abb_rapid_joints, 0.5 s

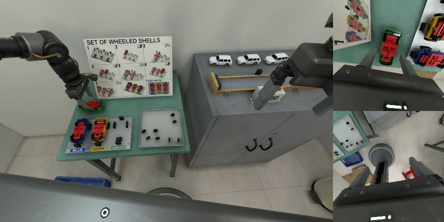R joints 153 35 -113 137 -62 45 -167, 332 -222 383, 0 0 -100, 0 -100 0, 110. L joints 102 50 -126 88 -63 9 -137, 531 454 68, 0 0 -100, -100 -9 0, 66. Torso joints 712. Camera 122 9 617, 58 7 -81, 12 -99 0
T_ROB_R: MoveAbsJ [152.9,35.5,-112.6,137.5,-61.9,45.5,-166.6], vmax, fine, tool0;
T_ROB_R: g_MoveTo 110.0;
T_ROB_L: MoveAbsJ [101.7,49.9,-126.1,87.7,-63.2,8.6,-137.2], vmax, fine, tool0;
T_ROB_L: g_MoveTo 65.7;
Set_torso [711.6];

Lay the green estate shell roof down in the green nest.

T_ROB_L: MoveAbsJ [98.8,49.5,-126.2,86.4,-60.9,7.6,-137.5], vmax, fine, tool0;
